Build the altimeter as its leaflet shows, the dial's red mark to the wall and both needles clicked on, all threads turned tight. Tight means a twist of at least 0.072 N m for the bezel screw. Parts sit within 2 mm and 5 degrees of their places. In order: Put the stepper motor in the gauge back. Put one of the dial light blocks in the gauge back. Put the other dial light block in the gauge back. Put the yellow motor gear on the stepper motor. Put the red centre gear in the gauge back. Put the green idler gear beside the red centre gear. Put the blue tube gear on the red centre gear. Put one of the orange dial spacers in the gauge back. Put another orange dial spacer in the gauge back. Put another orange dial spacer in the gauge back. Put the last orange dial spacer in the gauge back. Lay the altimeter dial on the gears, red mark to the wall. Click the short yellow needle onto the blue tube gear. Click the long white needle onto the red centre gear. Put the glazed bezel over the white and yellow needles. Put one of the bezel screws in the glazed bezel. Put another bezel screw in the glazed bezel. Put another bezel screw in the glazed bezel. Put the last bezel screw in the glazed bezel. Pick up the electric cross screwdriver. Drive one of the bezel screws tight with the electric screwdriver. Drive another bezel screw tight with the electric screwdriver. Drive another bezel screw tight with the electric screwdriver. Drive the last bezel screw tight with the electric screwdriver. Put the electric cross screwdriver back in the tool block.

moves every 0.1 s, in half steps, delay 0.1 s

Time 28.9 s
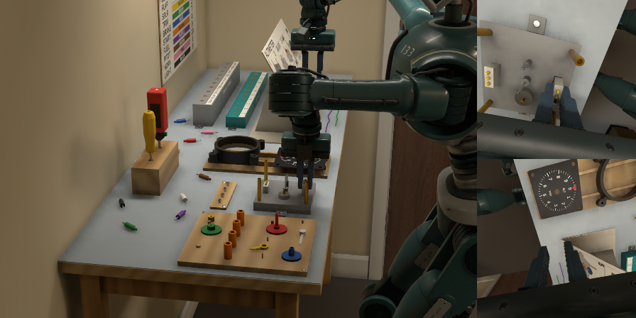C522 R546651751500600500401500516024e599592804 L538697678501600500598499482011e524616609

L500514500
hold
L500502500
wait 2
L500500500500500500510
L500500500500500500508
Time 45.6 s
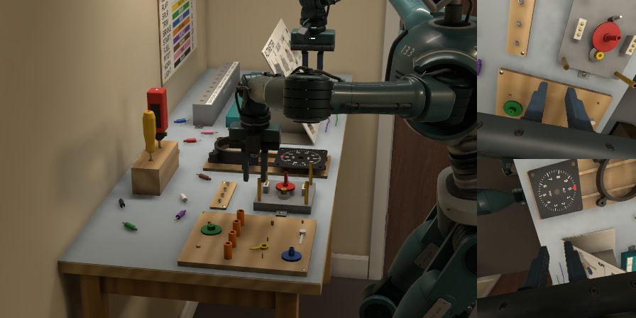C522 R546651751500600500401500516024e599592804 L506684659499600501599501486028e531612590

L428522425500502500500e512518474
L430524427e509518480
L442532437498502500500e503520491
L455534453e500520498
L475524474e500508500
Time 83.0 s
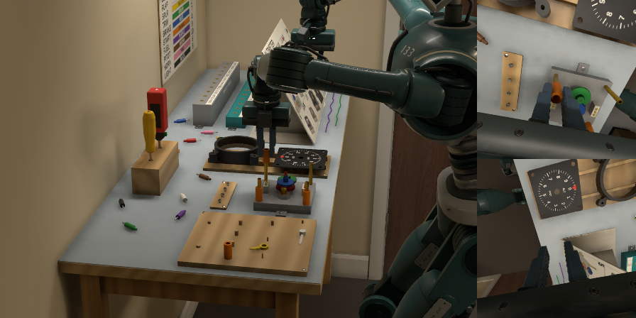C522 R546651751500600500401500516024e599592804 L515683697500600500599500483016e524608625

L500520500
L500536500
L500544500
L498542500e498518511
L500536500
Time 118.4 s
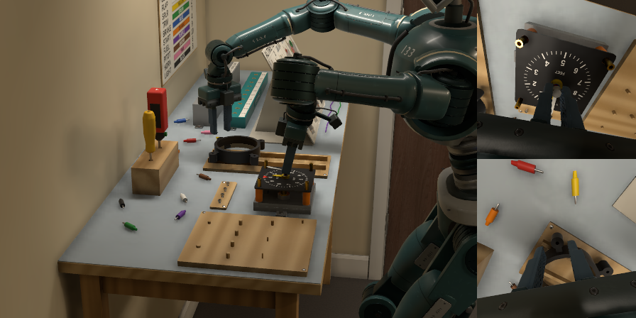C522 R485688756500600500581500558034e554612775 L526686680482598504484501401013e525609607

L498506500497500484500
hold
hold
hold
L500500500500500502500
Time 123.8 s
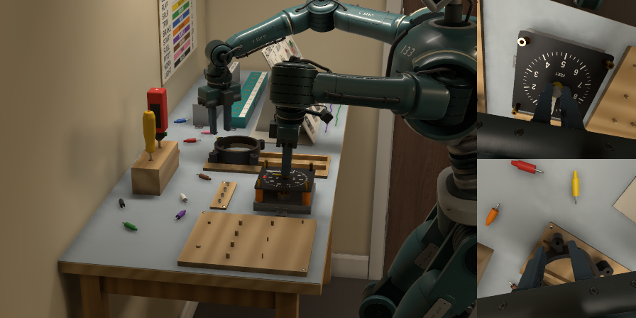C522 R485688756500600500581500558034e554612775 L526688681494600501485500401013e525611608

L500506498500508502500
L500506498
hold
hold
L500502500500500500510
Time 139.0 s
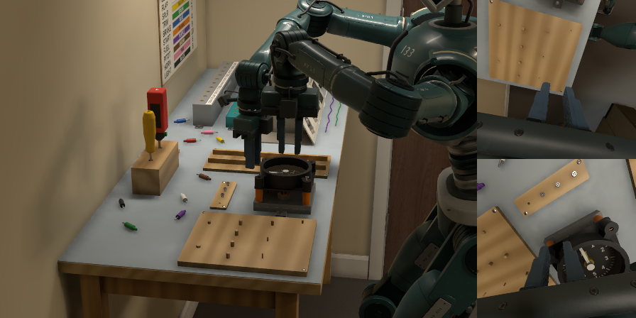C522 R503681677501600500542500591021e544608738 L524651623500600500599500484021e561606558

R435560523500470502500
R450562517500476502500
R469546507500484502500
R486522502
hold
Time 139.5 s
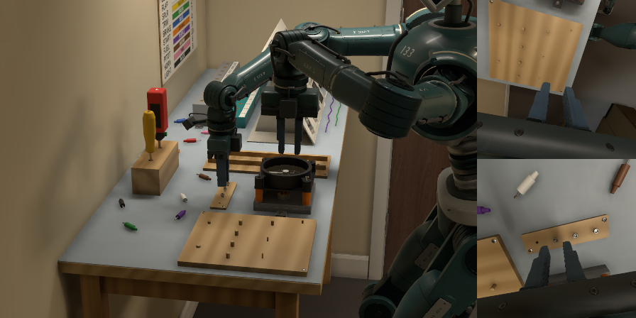C522 R488695683501600500517500598021e542623731 L524651623500600500599500484021e561606558

hold
hold
R500524498500500502500
R500546498
R500536498
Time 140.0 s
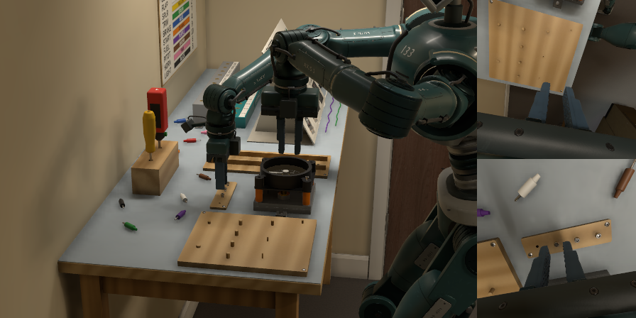C522 R487697683500600500517500599021e542624730 L524651623500600500599500484021e561606558

hold
hold
R502500500498500500479
R500500500
R500500500500500500500
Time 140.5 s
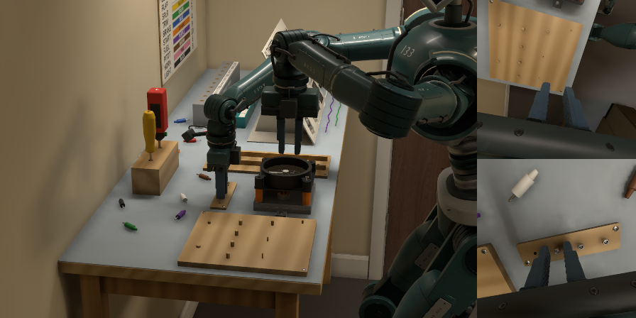C522 R487702683500600500517500599020e543627730 L524651623500600500599500484021e561606558

hold
R500500500
hold
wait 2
R500488500
R502472498500498500500
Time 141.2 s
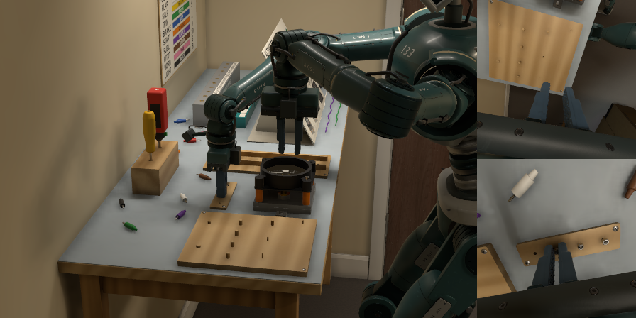C522 R487702683500600500517500599008e543627730 L524651623500600500599500484021e561606558

R513448492500486500500
R527430483500470500500
R546424474500452500500
R559430465500438500500
R564440460500434500500
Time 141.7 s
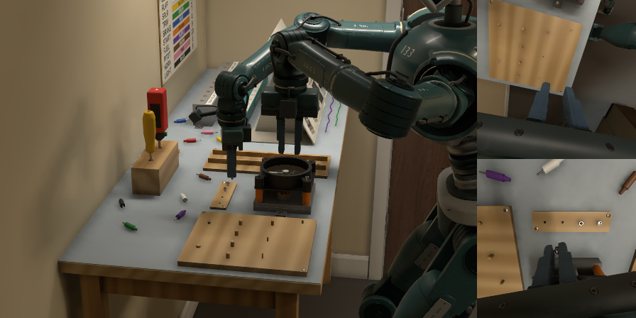C522 R495685678499600500488500599008e543616734 L524651623500600500599500484021e561606558

R564452460500438498500
R553484466500448498500
R538514475498460498500
R520518486498478498500
hold
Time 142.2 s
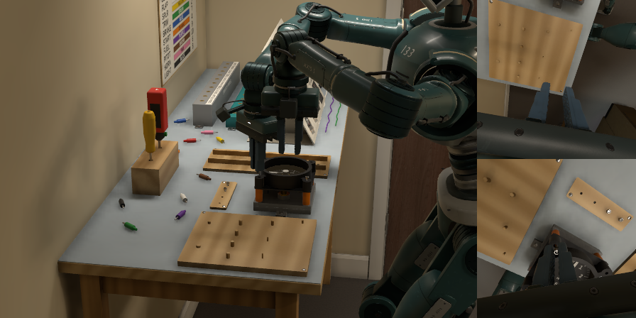C522 R508679670499600499445501583008e543610735 L524651623500600500599500484021e561606558

hold
R502506500
R502510500
hold
R500502500
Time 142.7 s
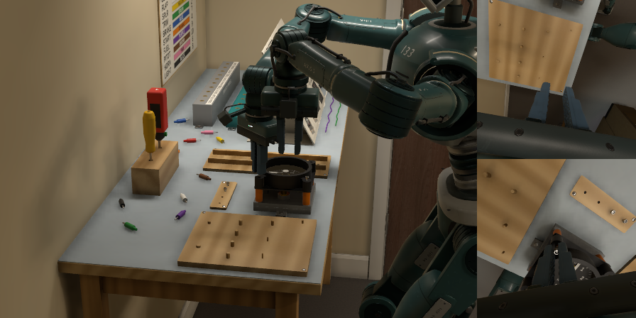C522 R509681669500600498442501582008e543611735 L524651623500600500599500484021e561606558

hold
hold
R498508500
R498514500500498500500
R500512500
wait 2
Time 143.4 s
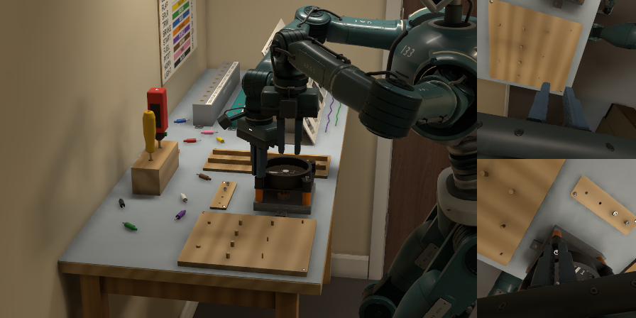C522 R509683669500600498442501581008e543612735 L524651623500600500599500484021e561606558

R500502500500500500510
R500502500500500500508
hold
hold
R500494502
R500482502
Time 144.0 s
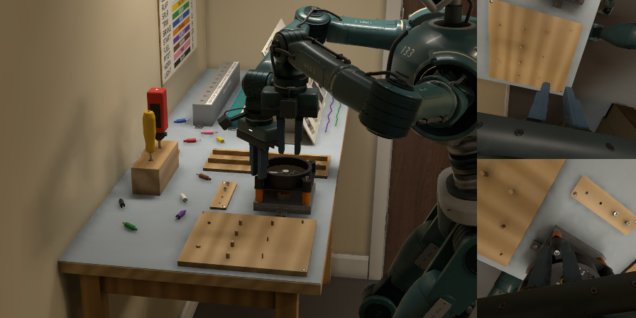C522 R509684669500600498442501581016e543613735 L524651623500600500599500484021e561606558

R489476516502500500505
R471480544
R457496566
R451518580
R449540582
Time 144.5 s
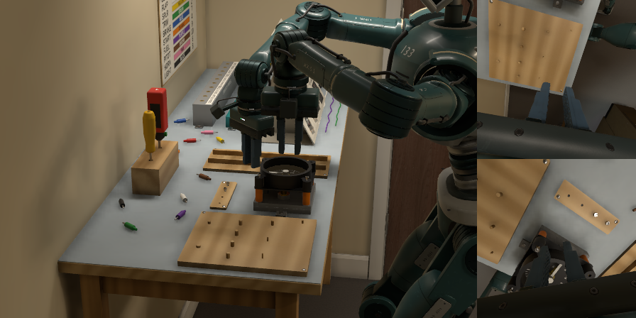C522 R504679678500600499441500581021e543611740 L524651623500600500599500484021e561606558

R449550578502500500500e501526528
R455554569
R463556555
R478544536
R491520516
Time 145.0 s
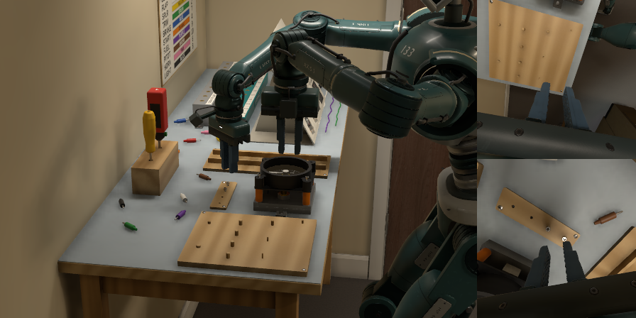C522 R491693698500600500441500581021e543619748 L524651623500600500599500484021e561605558

hold
hold
hold
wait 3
R500498498
hold
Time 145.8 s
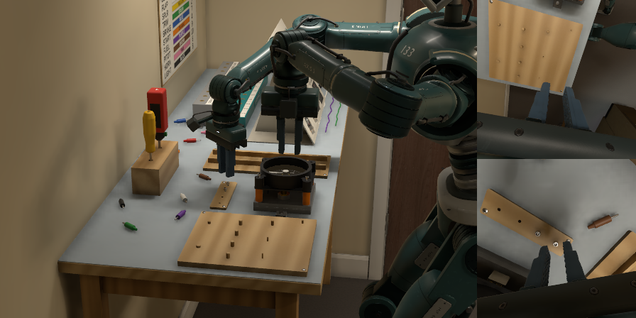C522 R490695700500600500442500581021e543621748 L524651623500600500599500484021e561605558

hold
hold
R502528500500502500500
R504550499500502500479
R504538499
hold
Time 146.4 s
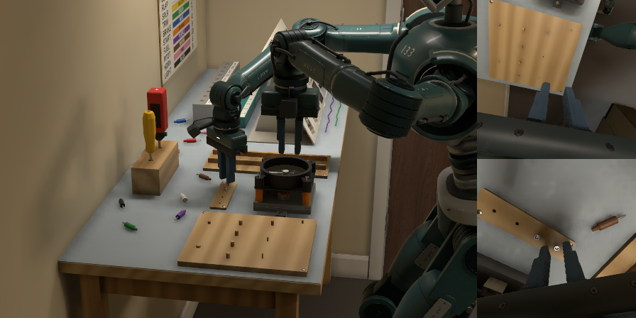C522 R490701700500600500442500582015e543624747 L524651623500600500599500484021e561605558

hold
R500502502
hold
hold
R500490500
R502474500
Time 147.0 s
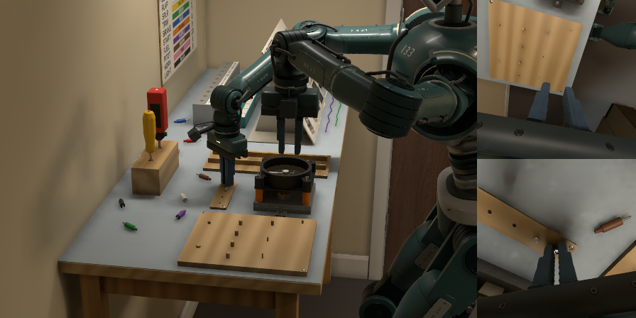C522 R490702700500600500442500582008e543624748 L524651623500600500599500484021e561605558

R518446497
R536424496
R552418493
R565426491
R579440486
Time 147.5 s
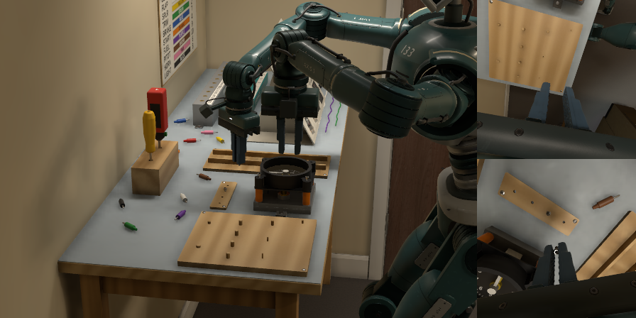C522 R499685698499600500442499582008e545614754 L524651623500600500599500484021e561605558

R589456487
R595476485e516462524
R601490484
R603496484
R599500485
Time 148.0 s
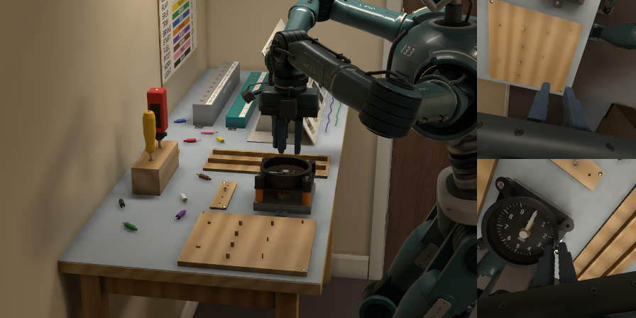C522 R525676694499600500442499582008e550602762 L524651623500600500599500484021e561605558

R583514486
R557526490
R532522495
hold
hold
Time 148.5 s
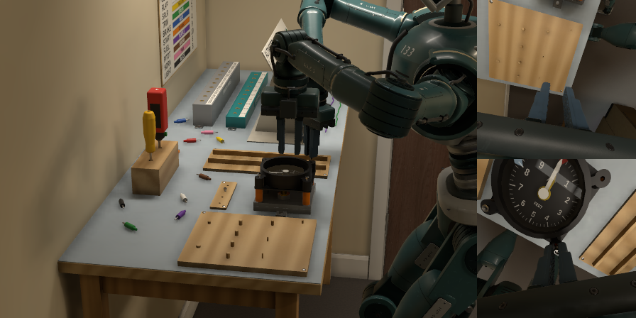C522 R541680692499600500442499582008e550601762 L524651623500600500599500484021e561605557

hold
R500504498
R498508498
hold
R500502500
hold
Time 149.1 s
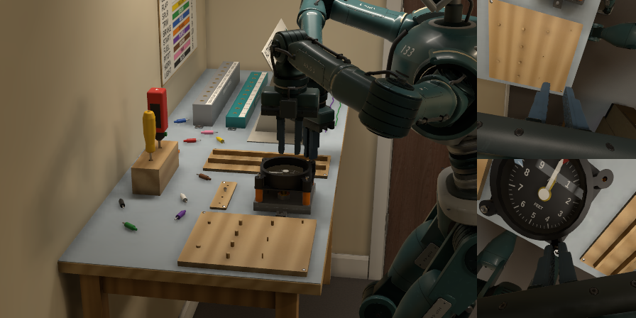C522 R541681691500600500442500582008e550602761 L524651623500600500599500484021e561605558

hold
R500508500
R502516502
R500512502
R500504500
hold
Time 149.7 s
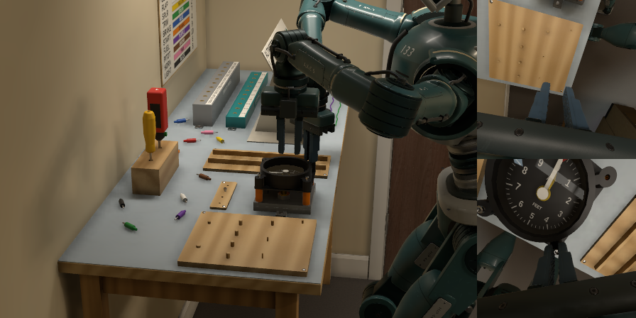C522 R541683692499600500442499582008e549603761 L524651623500600500599500484021e561605558

hold
R500502500500500500510
R500502500500500500508
hold
hold
R500494500
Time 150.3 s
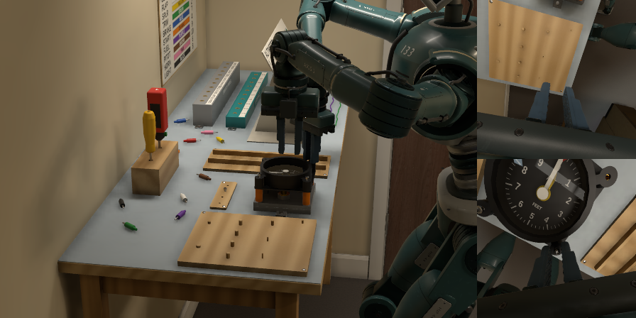C522 R541684692500600500442499582016e549603761 L524651623500600500599500484021e561605557

R500484500
R486476500500506500505
R459472499500518500500
R431480500500530500500e499494492
R413494499500538500500e493502483
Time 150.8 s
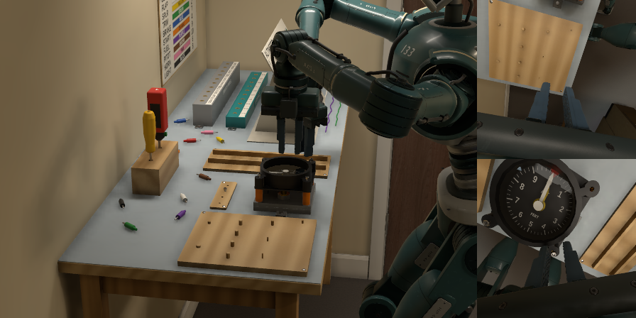C522 R535678691500600500450500587021e550602762 L524651623500600500599500484021e561605558

R405504500500540500500e487514474
R402508499500542500500e487518470
R402514499500544500500
R404522498500542502500
R411536499500540502500
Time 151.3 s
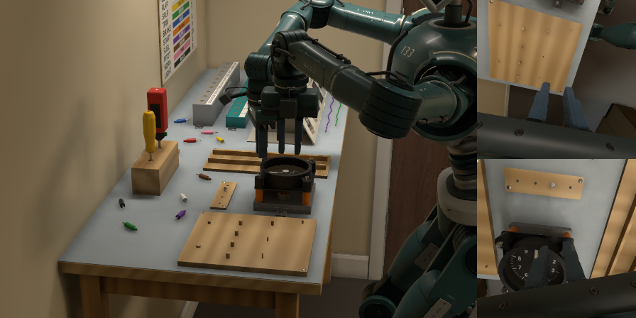C522 R509680692501600500488500599021e547605754 L524651623500600500599500484021e561606558

R416550498500534502500
R429558498500528502500
R447560499500522502500
R467548500498514502500
R486524498
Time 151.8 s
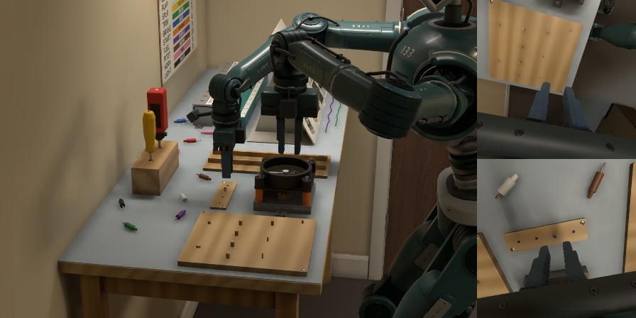C522 R490694692501600500515500599021e543618741 L524651623500600500599500484021e561606558

hold
hold
hold
R500526500502502500500
R500548500
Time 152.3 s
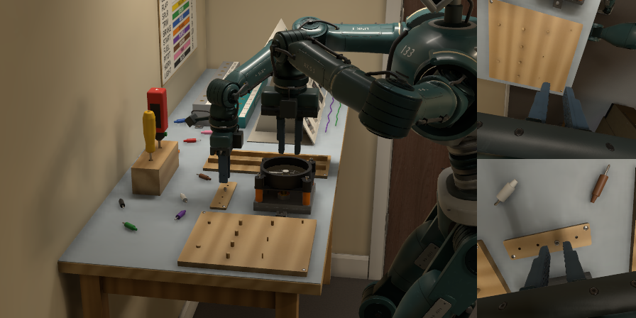C522 R489695691500600499516501599021e542620740 L524651623500600500599500484021e561606558

R500536498
R500510500
hold
R500500500500500500479
hold
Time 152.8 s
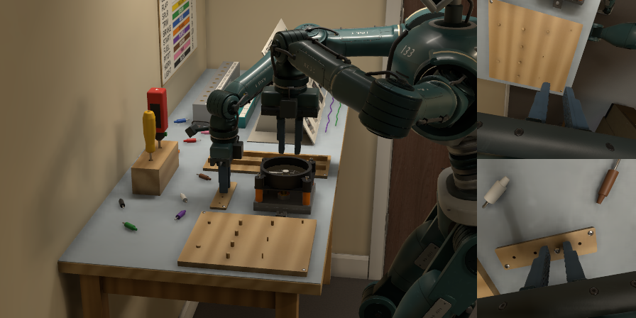C522 R489702691500600500517500598020e542625738 L524651623500600500599500484021e561606558

hold
hold
hold
hold
R500488500
R502472502500502500500
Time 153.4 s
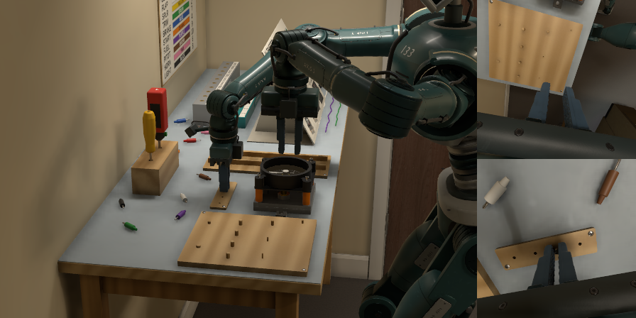C522 R489702691500600500517500599008e542625738 L524651623500600500599500484021e561606558

R517450503500514500500
R534432508500530500500
R553426513500548500500
R568430515500562500500
R574438516500566500500e523428549
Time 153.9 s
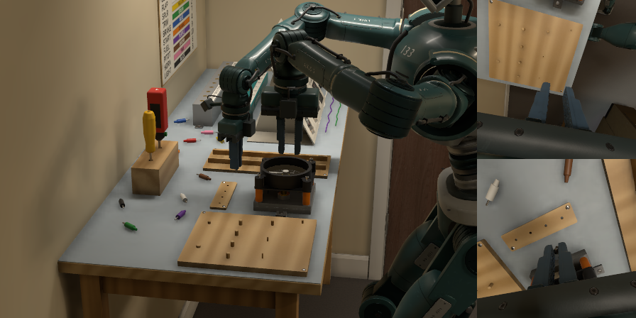C522 R498686693499600500544500590008e544613747 L524651623500600500599500484021e561606558

R572452516500562498500e525434540
R561484514500554498500e517462529
R546514508500542498500
R525518504500522498500
hold
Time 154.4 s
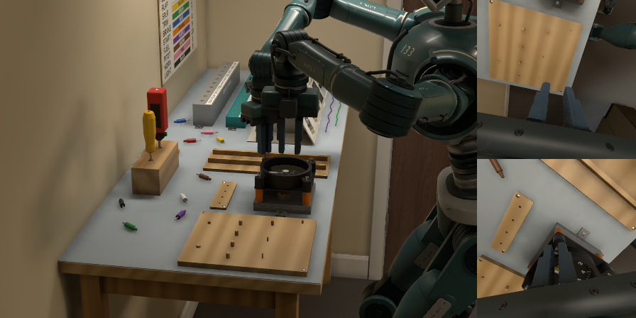C522 R513680696499600500580501561008e549600757 L524651623500600500599500484021e561605557

hold
hold
R498502502
R498506502
hold
hold
